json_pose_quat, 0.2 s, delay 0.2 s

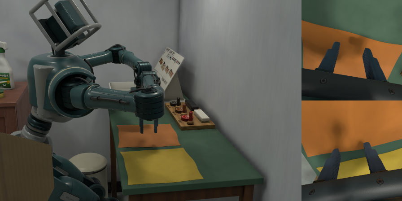R 336 -196 64, 1 0 -100, 97 -23 1, 44. L 382 7 62, 0 1 -100, 97 -23 0, 44. Base. Camera -120 -1419 584, 34 89 -29, 94 -35 1
{"right": {"position": [0.336, -0.196, 0.064], "rotation": [0.003, 0.785, 0.620, 0.001], "gripper": 0.044}, "left": {"position": [0.382, 0.007, 0.062], "rotation": [0.004, -0.785, -0.620, -0.002], "gripper": 0.044}, "base": [0.000, 0.000, 0.000]}

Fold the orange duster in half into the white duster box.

{"right": {"rotation": [0.004, 0.785, 0.620, 0.000]}, "left": {"rotation": [0.003, -0.785, -0.620, -0.001]}, "base": [-0.003, -0.002, -0.020]}
